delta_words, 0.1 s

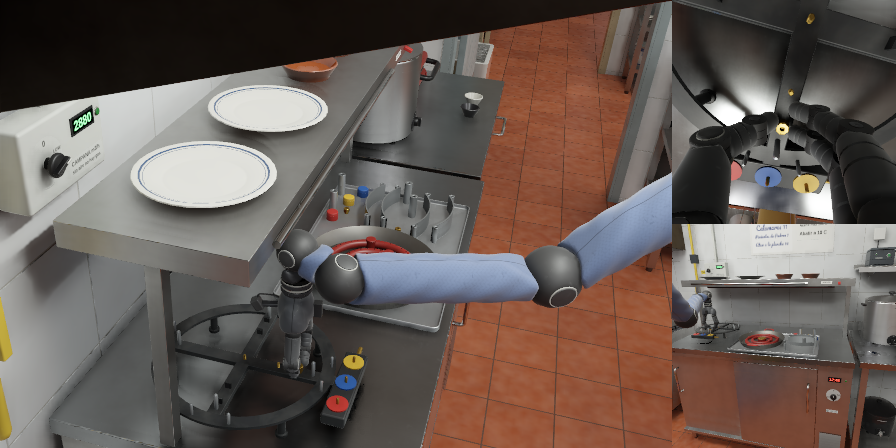R -27 997 1129, 1 100 0, 10 0 100, 10, tips 0 -18 177, 15 14 178, -15 16 178. Base. Camera 1070, 3 51 86, 100 -5 0

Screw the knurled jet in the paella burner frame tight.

R away 1 close 3t500499499i500494500m500495500 B500500500
